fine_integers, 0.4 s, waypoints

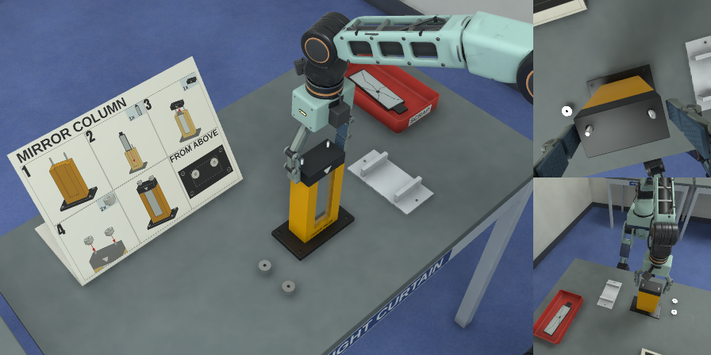R 634 149 213, 1 0 -100, -5 -100 0, 110. Base. Camera 85 799 1128, 48 -45 -75, -69 -73 0
63407,14919,21323,31361,-737,91,10982,0,0,0

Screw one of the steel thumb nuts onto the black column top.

63365,14953,22945,31370,-668,105,10964,0,-5,-1
